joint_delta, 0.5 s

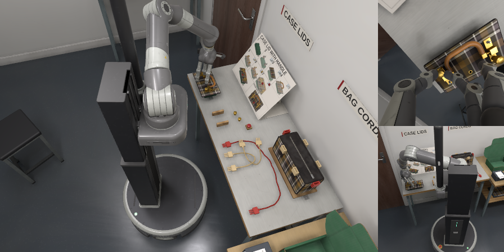R joints -97 64 -42 92 41 55 127, 279 548 896, 0 0 -100, -35 -94 0, 12, tips 0 -19 175, 30 95 176, 0 17 178, -30 95 176. Torso joints 900. Base. Camera 189 -691 2164, -1 54 -84, 100 1 -1

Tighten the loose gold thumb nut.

R500500500499499501501507t500497500i500500500m500503500r500500500 B500500500
